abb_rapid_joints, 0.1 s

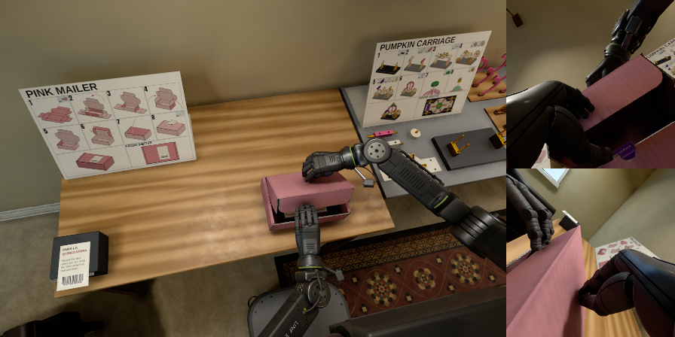R joints 28 24 -41 86 86 -57 -62, 477 11 135, 3 37 -93, 11 92 37, 0, tips 12 34 104, 18 42 106, 4 41 105, -10 42 102, -23 43 92. L joints -14 21 -52 103 -106 -47 116, 368 33 115, 81 -23 -55, -56 1 -83, 51, tips 12 -6 104, 17 -72 105, 3 -69 105, -10 -73 101, -24 -75 91. Torso joints 809. Base. Camera 176 286 925, 41 -14 -90, -20 -98 6
T_ROB_R: MoveAbsJ [27.9,24.1,-41.3,86.1,86.3,-57.5,-62.4], vmax, fine, tool0;
T_ROB_R: g_MoveTo 0.0;
T_ROB_R: Set_thumb [12.0,34.3,104.0];
T_ROB_R: Set_index [17.8,42.3,105.6];
T_ROB_R: Set_middle [3.7,41.0,105.1];
T_ROB_R: Set_ring [-10.3,41.7,102.4];
T_ROB_R: Set_little [-23.3,43.5,92.0];
T_ROB_L: MoveAbsJ [-14.3,20.9,-52.5,103.1,-105.6,-46.7,115.9], vmax, fine, tool0;
T_ROB_L: g_MoveTo 51.4;
T_ROB_L: Set_thumb [12.5,-6.3,104.4];
T_ROB_L: Set_index [17.4,-71.9,105.4];
T_ROB_L: Set_middle [3.4,-68.6,105.0];
T_ROB_L: Set_ring [-10.1,-73.1,101.5];
T_ROB_L: Set_little [-23.6,-74.6,91.5];
Set_torso [808.5];
Set_base [0.0,0.0,0.0];

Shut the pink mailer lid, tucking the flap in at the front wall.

T_ROB_R: MoveAbsJ [28.1,23.2,-41.4,83.6,86.6,-57.3,-64.4], vmax, fine, tool0;
T_ROB_R: g_MoveTo 0.4;
T_ROB_R: Set_thumb [12.1,37.5,103.0];
T_ROB_R: Set_index [17.3,40.3,105.1];
T_ROB_R: Set_middle [3.7,39.5,105.0];
T_ROB_R: Set_little [-23.2,43.5,92.0];
T_ROB_L: MoveAbsJ [-14.4,20.9,-52.5,102.5,-105.2,-46.6,116.3], vmax, fine, tool0;
T_ROB_L: g_MoveTo 52.3;
T_ROB_L: Set_thumb [12.7,-6.3,103.9];
T_ROB_L: Set_index [17.4,-72.0,105.4];
T_ROB_L: Set_middle [2.8,-71.4,105.0];
T_ROB_L: Set_ring [-10.8,-72.7,101.8];
T_ROB_L: Set_little [-22.8,-75.2,91.6];
Set_base [-0.1,0.0,0.0];
